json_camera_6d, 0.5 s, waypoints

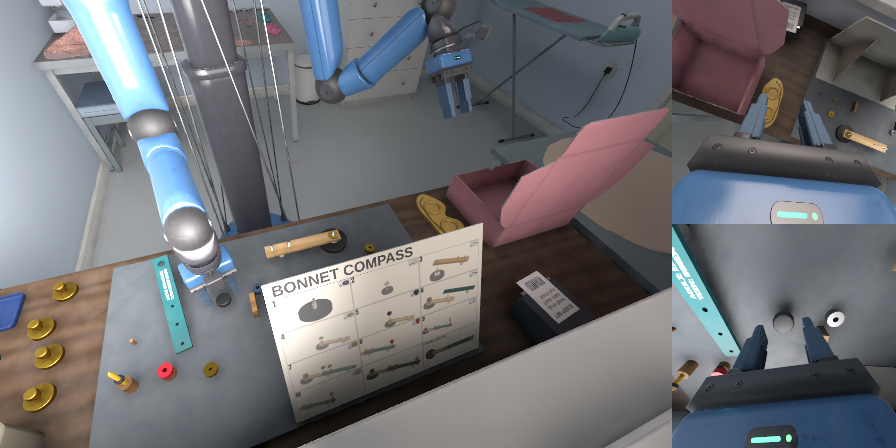R -263 155 682, -5 66 75, 82 -40 40, 50. L 287 -270 713, 29 92 26, -85 37 -38, 45. Base. Camera 689, 4 -66 -75
{"right": {"position": [-0.263, 0.155, 0.682], "rotation": [-0.570, -0.636, 0.520, 0.820, -0.404, 0.404], "gripper": 0.050}, "left": {"position": [0.287, -0.270, 0.713], "rotation": [0.446, 0.109, -0.888, -0.847, 0.372, -0.380], "gripper": 0.045}, "base": [0.000, 0.000, 0.000]}

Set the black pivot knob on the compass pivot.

{"right": {"position": [-0.265, 0.175, 0.706], "rotation": [-0.568, -0.636, 0.522, 0.821, -0.401, 0.405], "gripper": 0.050}, "left": {"position": [0.288, -0.270, 0.713], "rotation": [0.446, 0.109, -0.888, -0.847, 0.372, -0.380], "gripper": 0.045}, "base": [0.000, 0.000, 0.000]}
